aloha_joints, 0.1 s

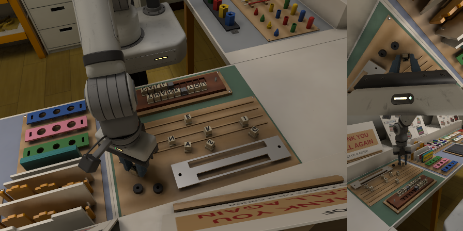R joints 5 34 102 0 43 37, 597 -44 828, 0 0 -100, -66 -75 0, 26. Torso joints 415. Camera 922 -12 1349, -64 13 -75, 27 96 -6
[0.080, 0.599, 1.784, -0.005, 0.759, 0.650, 0.23, 0.415]

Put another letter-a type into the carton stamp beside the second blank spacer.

[0.080, 0.598, 1.783, -0.005, 0.760, 0.650, 0.00, 0.415]
